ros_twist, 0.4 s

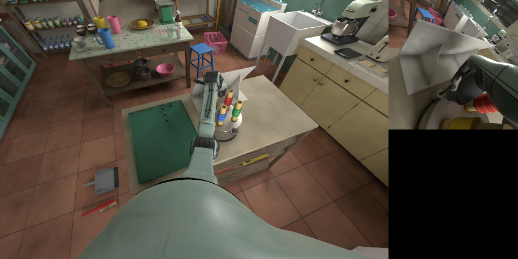R 791 -264 933, 1 0 -100, 75 -66 1, 13, tips 20 33 149, 20 79 150, 8 52 89, -13 49 79. Base. Head -9 54. Camera 102 -12 1584, 58 -10 -81, -16 -99 0

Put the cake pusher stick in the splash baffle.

twist: {linear: {x: 0.000, y: 0.000, z: 0.064}, angular: {x: 0.00, y: 0.00, z: 0.00}}
gripper: {position: 0.025}
thumb: {thumb_x: -0.001, thumb_y: -0.023, thumb_z: 0.000}
index: {index_x: -0.002, index_y: 0.024, index_z: -0.001}
middle: {middle_x: 0.000, middle_y: 0.000, middle_z: 0.000}
ring: {ring_x: 0.000, ring_y: 0.000, ring_z: 0.004}
cmd_vel: {linear: {x: 0.000, y: 0.000}, angular: {z: 0.000}}
head: {pan: 0.00, tilt: 0.00}
